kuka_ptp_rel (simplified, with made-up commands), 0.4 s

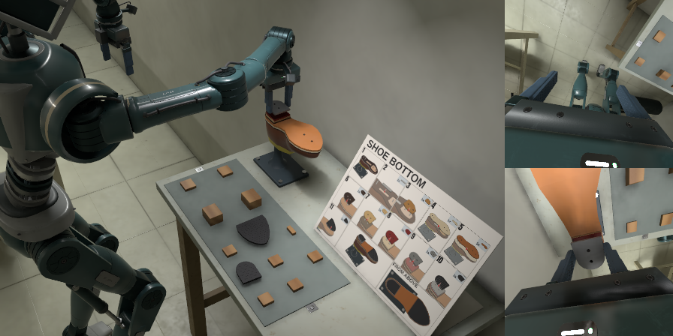R joints 95 26 -99 52 -82 87 -52, 616 -238 217, 1 1 -100, -98 22 0, 52. L joints 152 29 -134 125 134 -62 63, 328 130 316, 0 0 -100, 0 -100 0, 110. Torso joints 400. Base. Camera -353 -1172 1077, 53 57 -63, 73 -68 0

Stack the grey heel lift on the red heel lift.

R: PTP_REL {A1 -0.90, A2 0.02, A3 -0.16, A4 0.09, A5 -0.30, A6 -0.95, A7 0.07}
R: GRIP(44.4)
